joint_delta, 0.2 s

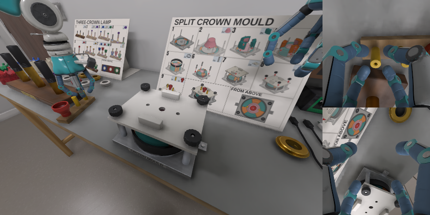R joints 65 67 -52 125 -87 98 110, 370 -257 191, 0 0 -100, -77 63 0, 70, tips 0 -41 123, 42 0 123, 0 42 123, -42 0 123. L joints 89 54 -109 85 -76 58 -102, 509 292 50, -1 0 -100, -82 -58 1, 30, tips 0 22 123, 22 0 123, 0 -22 123, -22 0 123. Torso joints 494. Base. Head 0 38. Camera 163 0 250, 78 0 -62, 0 -100 0

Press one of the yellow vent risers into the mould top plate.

Rt500500500i500500500m500500500r500500500 L494496500495497496499501t500500500i500500500m500500500r500500500 B500500500
